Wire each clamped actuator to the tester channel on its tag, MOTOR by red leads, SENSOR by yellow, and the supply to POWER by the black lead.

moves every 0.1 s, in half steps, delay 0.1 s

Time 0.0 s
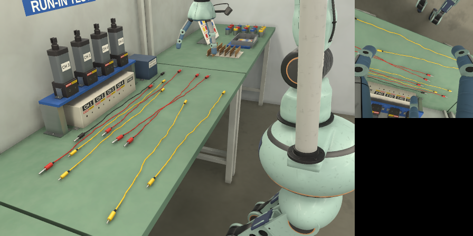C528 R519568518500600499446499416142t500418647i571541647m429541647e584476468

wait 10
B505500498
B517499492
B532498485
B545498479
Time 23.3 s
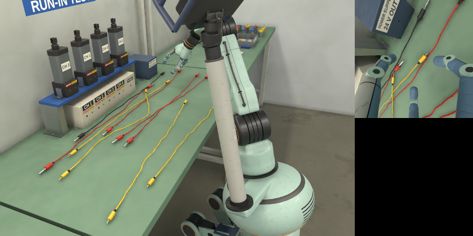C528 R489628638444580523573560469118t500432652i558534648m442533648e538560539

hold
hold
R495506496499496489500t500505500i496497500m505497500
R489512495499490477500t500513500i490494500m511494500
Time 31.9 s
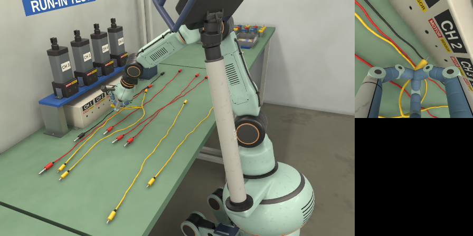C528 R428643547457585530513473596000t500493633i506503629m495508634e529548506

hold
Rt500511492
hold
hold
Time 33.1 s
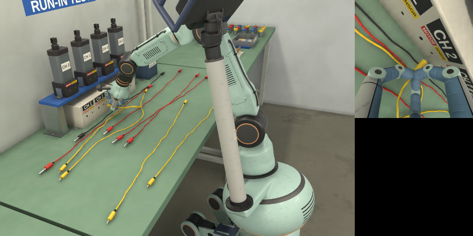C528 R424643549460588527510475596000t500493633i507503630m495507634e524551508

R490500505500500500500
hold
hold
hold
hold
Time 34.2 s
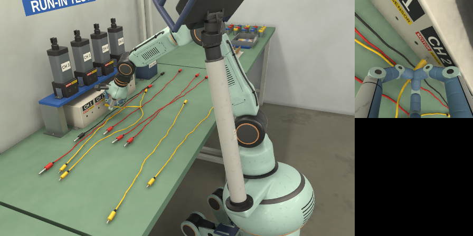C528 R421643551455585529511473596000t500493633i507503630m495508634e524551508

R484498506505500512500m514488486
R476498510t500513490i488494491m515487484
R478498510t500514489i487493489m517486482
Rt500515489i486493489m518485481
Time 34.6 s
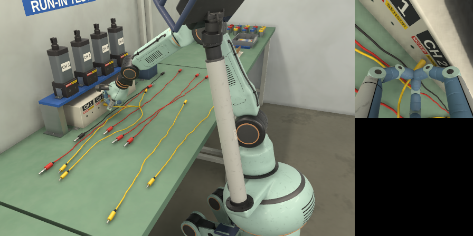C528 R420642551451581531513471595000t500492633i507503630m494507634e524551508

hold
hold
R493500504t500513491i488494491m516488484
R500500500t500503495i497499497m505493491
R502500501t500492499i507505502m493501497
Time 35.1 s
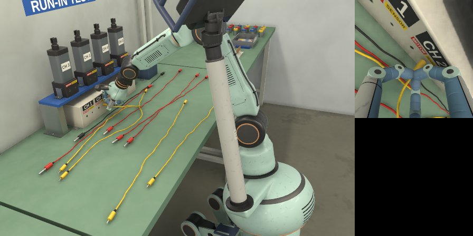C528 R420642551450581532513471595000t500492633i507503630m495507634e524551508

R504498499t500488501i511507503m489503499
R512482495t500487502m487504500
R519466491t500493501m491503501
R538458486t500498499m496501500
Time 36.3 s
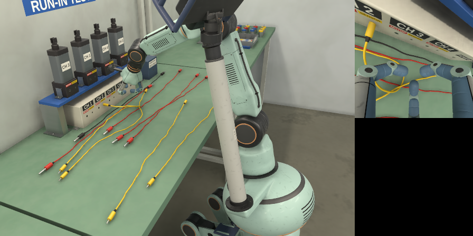C528 R440632573471586541564486575024t500480633i517510633m483510632e530549508

R532502589491558503500
R532504589493560504500
R532508587493556502500
R532524583495544503500
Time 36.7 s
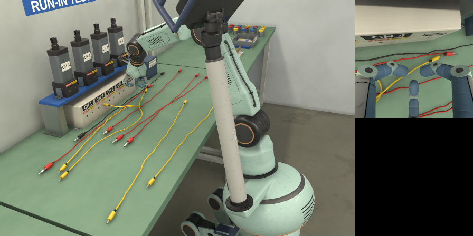C528 R447633593488589544590492542024t500480633i517510633m483510632e523554516

R529538578497532503500
R522540559499516502500
R515536542
R506522521
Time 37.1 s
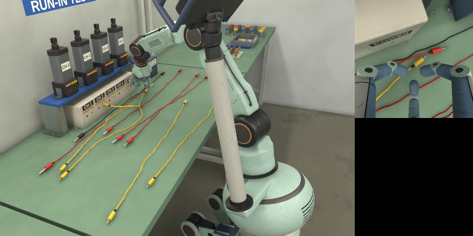C528 R453642606493590544596494528024t500480633i517510633m483510632e519559523

hold
R501500498
hold
R500500500501498498500
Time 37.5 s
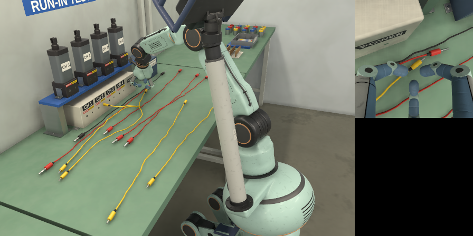C528 R453643607493590544596494528024t500480633i517510633m483510632e519559524

R502500501500486492500
R506500500499472483500
R508500500499458477500
R510500501498448472500
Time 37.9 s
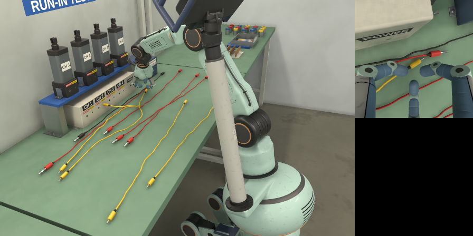C528 R454643607495590542587483546024t500480633i517510633m483510632e519560524

R510500501499446470500
R508500500498446472500
R506500500498444472500
R506500502497444474500
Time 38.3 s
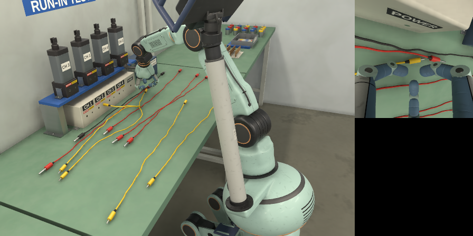C528 R456643607497592539555469577024t500480633i517510633m483510632e519560525

R506500502497444474500
R506500502495444474500
R506498502495442474500
R506500502495444475500
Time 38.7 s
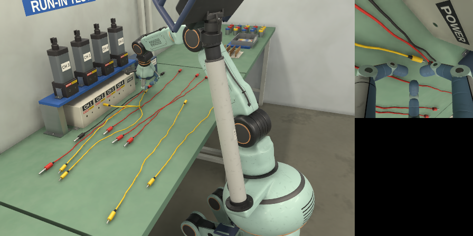C528 R457642607499594535505465594024t500480633i517510633m483510632e518561526

R503500503494444477500
R501500502494442477500
R501500502496442478500
R501500502496442480500
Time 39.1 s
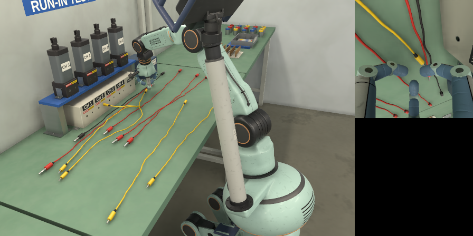C528 R458643607500595531465471589024t500480633i517510633m483510632e517562528

R501500502494442479500
R501500504494440479500
R499500502493442481500
R501500502493440481500
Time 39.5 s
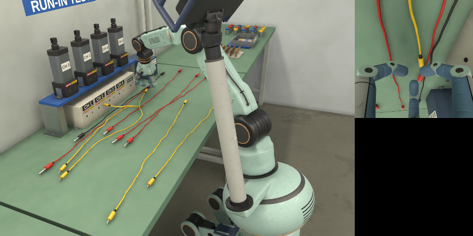C528 R458643608501596527426483565024t500480633i517510633m483510632e516564530

R504500501494440484500
R504500501494440486500
R504500499493440483500
R506500500493442483500
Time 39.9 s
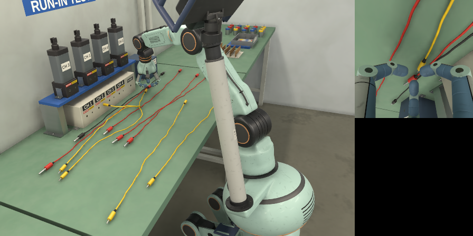C528 R459642608501597522404495526024t500480633i517510633m483510632e516565531

R506500500492440485500
R506500500493440488500
R509500498493440489500
R509500498493440489500
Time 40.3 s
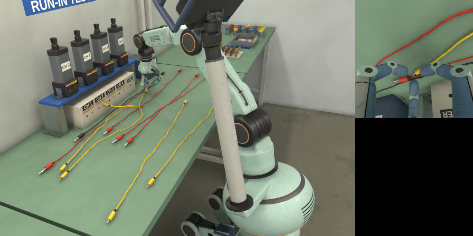C528 R460643608502598517402505481024t500480633i517510633m483510632e516566532

R506500500493438489500
R502500501493438489500
R502500501493438489500
R499500502494440492500
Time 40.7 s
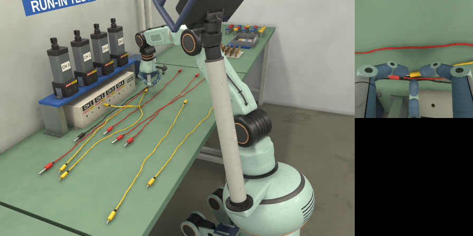C528 R461642607502599513422510438024t500480633i517510633m483510632e516567534

R495502503493440494500
R490500505493438494500
R487500509493438494500
R484500510493438496500
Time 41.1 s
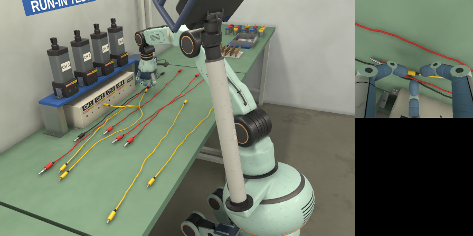C528 R459642608501600508459508409024t500480633i517510633m483510632e514570537

R483500509493440496500
R483500509493438496500
R483500509492438498500
R485502508494440500500
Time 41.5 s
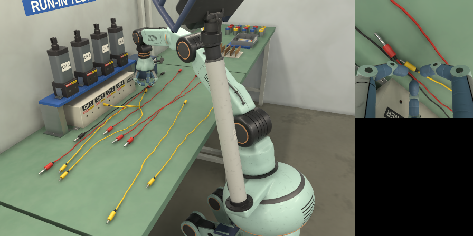C528 R455642610501600503505503400024t500480633i517510633m483510632e511577542

R488502507496450501500
R488500505496464499500
R493500502498480499500
hold
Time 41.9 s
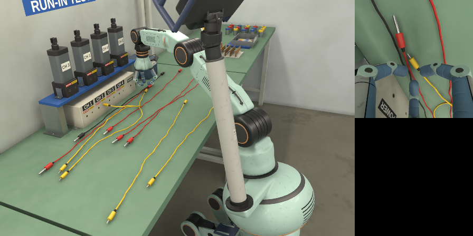C528 R453643611501600500533500405024t500480633i517510633m483510632e509582545

R500498500
hold
hold
R501520502t500496500i504502500m496502500
R501540504
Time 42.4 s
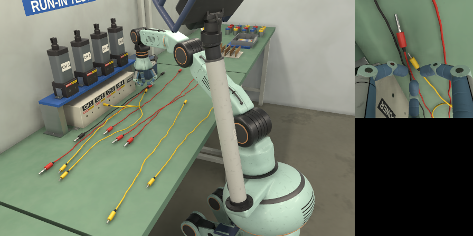C528 R453643611500600500533500405024t500480633i517510633m483510632e509582545

R499546504
R499538502
R500530500
R500522500t500506500i496497500m504498500
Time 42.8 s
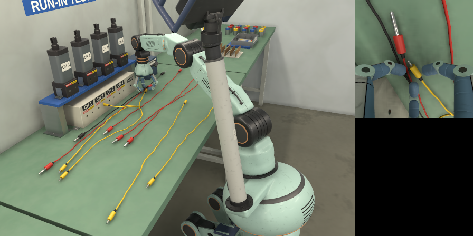C528 R453652612500600500533500405032t500476632i521512633m479512632e509583545

R500514500t500505500
Rt500500501i496497500
Ri496497500m504497500
Ri496498500m504497500
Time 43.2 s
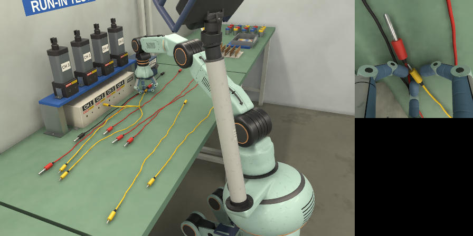C528 R453653612500600501533501405023t500480630i517509632m483510632e509583545

Ri496498500
Ri496498500m504498500
Rt500498502i499500500m501500500
Rt500501501i497499498m503499498
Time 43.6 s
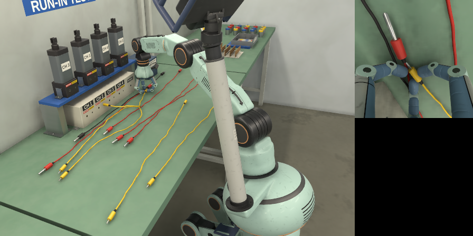C528 R453653612500600501532501405019t500480630i513507632m486508632e509583545

Rt500502500i495498497m504498497
Rt500502501
R500508500498500499500i496498498
Rm504499499
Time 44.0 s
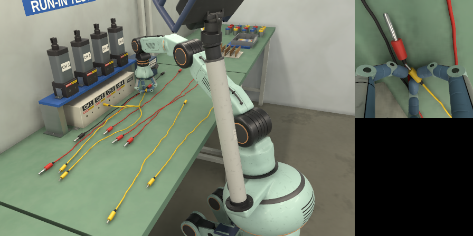C528 R453654612500600501532501405016t500481629i513507631m487507631e509583545

hold
Rt500502501i495497497m505498498
R501500498t500504499i491495495m508496495
R501488498t500506499i490494494m510495494
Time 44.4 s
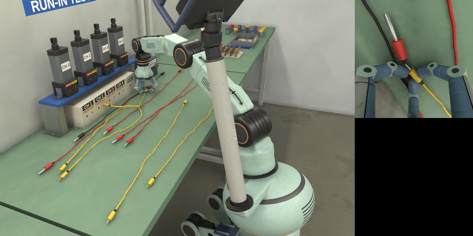C528 R453653612500600501532501405015t500481630i513507631m487506631e509583545

R501474498i489494493
R502464501500502500500t500506498m509497495
R507468504500510500500
R515478507500520500500
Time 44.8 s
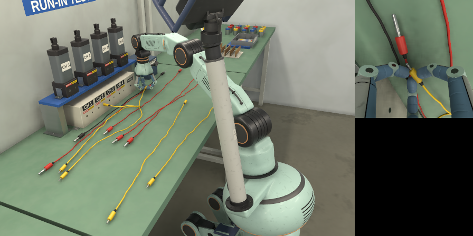C528 R454648612500600500531500405011t500483631i511508631m489502630e509582545

R520490508500528500500
R524496511500532500500
R528500512500534500500
R528500512500536500500
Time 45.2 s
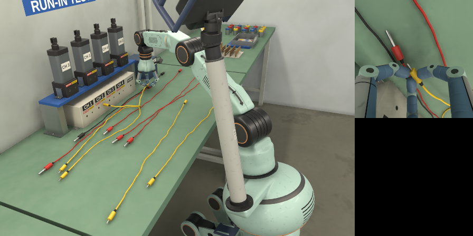C528 R458646614500600500510500400011t500484631i511508631m489501630e512580545

R528500512500536500500
R527500514500534500500
R524502511500532500500
R519506508500528500500
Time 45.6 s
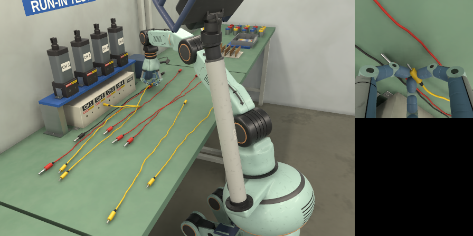C528 R464646617500600500483500402011t500484631i511508631m489501630e515578546

R513520506500518500500
R507534504500508500500
R502534501
R500524500
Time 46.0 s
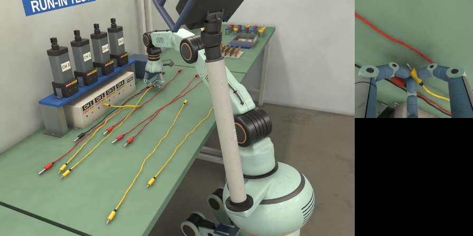C528 R467651618500600500471500404011t500484631i511508631m489501630e515578546

R500510500
R500504500
hold
hold
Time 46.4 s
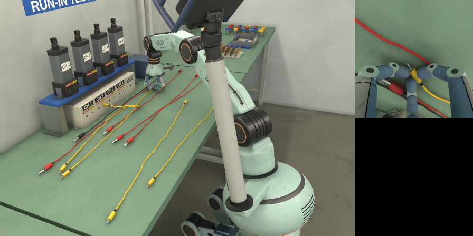C528 R467653618500600500471500404011t500484631i511508631m489501630e515579547

Rt500502499i495496497m505500498
Rt500500499i499500500m501500500
Rt500498500i502501500m498501500
Rt500496500i503502500m496502500
Rt500492501i508504499m490507500
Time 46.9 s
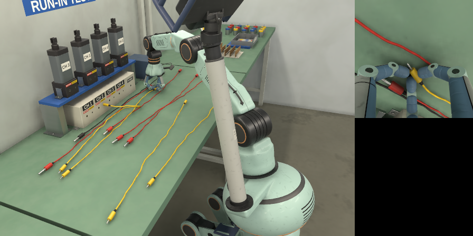C528 R467653618500600500471500404015t500482631i513509632m488502630e515579547

Rt500492501i509504500m490509501
Rt500497501i506502501m494508502
hold
R500490500
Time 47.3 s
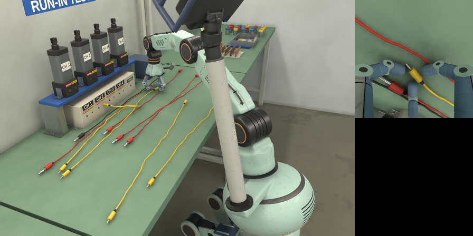C528 R467653618500600500471500404032t500476632i520512632m480511632e515579547

R500470500
R500462500500510500500t500503500i498499499m502500500
R501468498502530499500t500507498i493495496m507496497
R499478498503548497500t500503499i497498498m502499499
